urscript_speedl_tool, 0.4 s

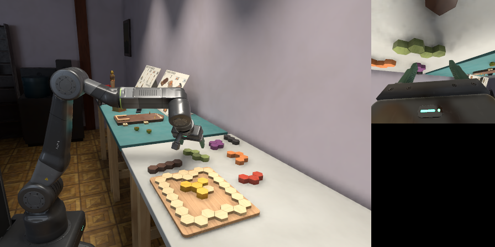R 40 373 937, 24 73 64, -94 0 35, 82. Camera 1245, 1 29 96, 100 -3 0

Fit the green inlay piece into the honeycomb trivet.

speedl(in_tool([0.006, 0.000, 0.003, 0.00, 0.00, 0.00]), a=5)
rq_move(65)
